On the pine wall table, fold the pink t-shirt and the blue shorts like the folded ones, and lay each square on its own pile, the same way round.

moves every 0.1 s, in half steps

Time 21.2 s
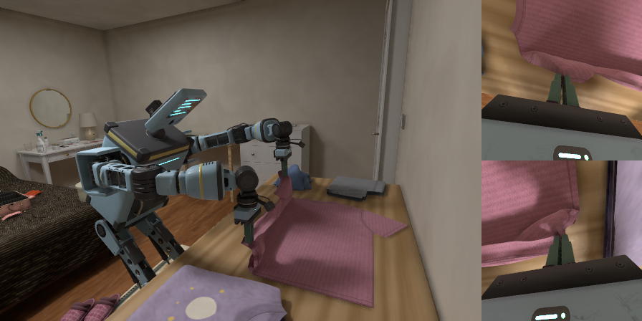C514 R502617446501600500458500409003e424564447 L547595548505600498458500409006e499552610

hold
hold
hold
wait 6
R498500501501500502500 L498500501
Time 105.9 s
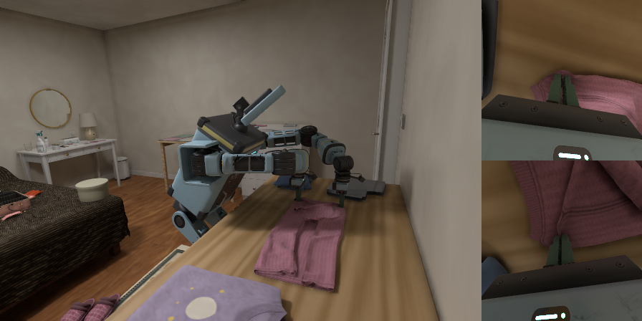C514 R569637574500600500458500409002e539568504 L616638550500600500458500409005e593560620

R505482507504500499500 L505480509504500499495e498480501
R505474507504500499500 L505472507504500499500
R505466509504500499500 L505466507504500499500
R506462510504500499500 L505462509504500499500
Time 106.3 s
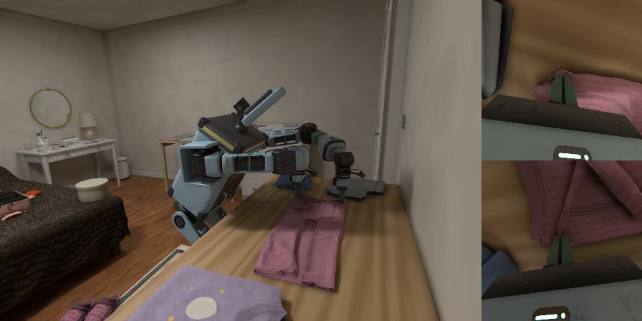C514 R570632576501600503458503409002e539566504 L617632551501600502458503409003e593556620

R506460510506500498500 L507462512506500498500
R506458510506500498500 L508458510506500498500
R507454512506500498500 L508454510506500498500
R509452514507500497500 L509452512506500498500
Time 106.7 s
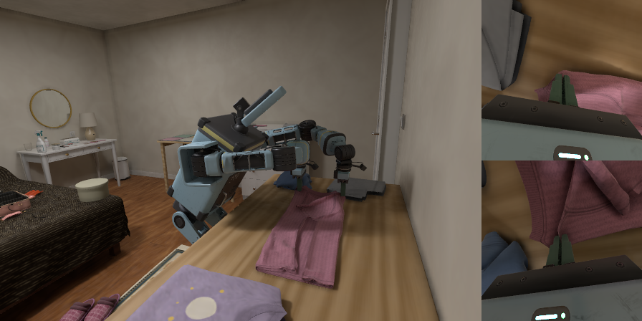C514 R571623578503600506458507410002e539562504 L619623554503600506458507410003e592551621

R509450514509500495500 L509450512509500496500e491466493
R509450512512502493500 L509450512513500495500
R506450510515500494500 L508448510514500492500
R508452510515500494500 L507452512514500492500
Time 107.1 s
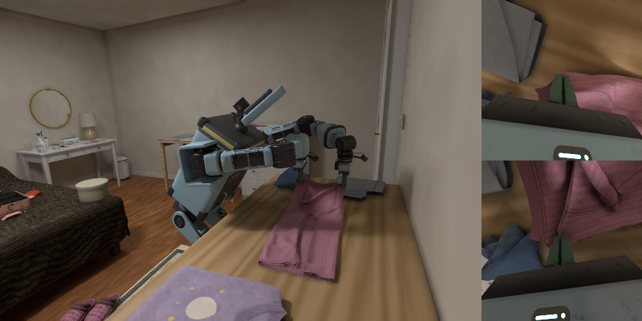C514 R573612581507599515458516411002e538558501 L621612556507599514458516411003e590545620

R509452512512500493500 L509452512513500495500
R507454512510500494500 L509456512513500495500
R506458510511500496500 L506458510510500494500
R507464508511500496500 L505462509510500494500
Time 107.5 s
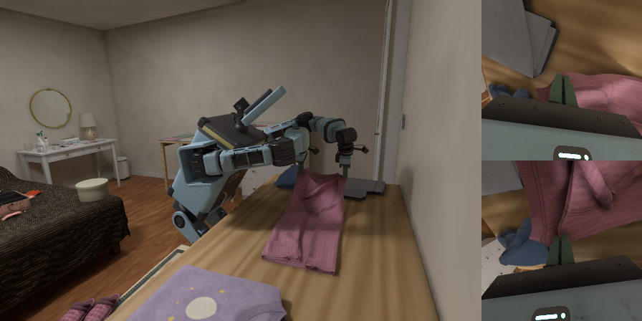C514 R575602583511597523459526412002e537555499 L622603559511597523459526412003e588540617

R507468506509500496500 L505468507509500496500
R505474507507500497500 L504474505507500497500e490482491
R502484506 L503486503
R501496502
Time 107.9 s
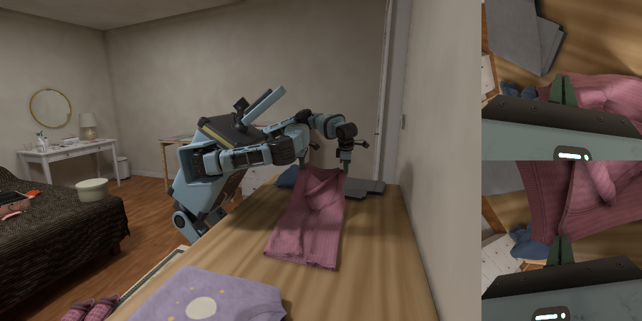C514 R576596584513595528460531414002e537554498 L623597560513595528460531414003e587537616

L500500500
hold
hold
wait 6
B500498500
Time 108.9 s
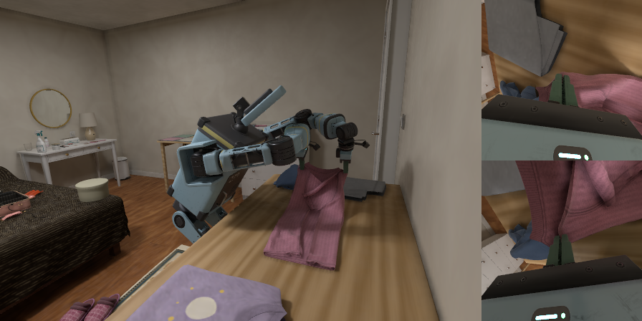C514 R576596584513595528459531414002e537554498 L623597560513595528460531414003e587537616

B500495500
B500492500
B500490500
B500487500
